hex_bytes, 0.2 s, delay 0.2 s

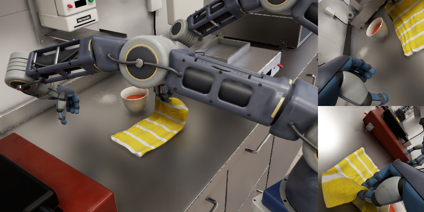R -10 503 877, -2 100 -2, -71 -2 -70, 0, tips 12 29 105, 18 41 105, 4 41 105, -11 38 102. L -293 471 756, 0 100 0, -30 0 -95, 43, tips 12 -11 104, 18 -67 105, 3 -68 105, -10 -68 102. Camera 594, -3 52 86, 100 7 0

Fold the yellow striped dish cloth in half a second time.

7EE9B786480680482BFFF800800800800800800800800800800800800800800800800800800763800800800800800800800800800800800800
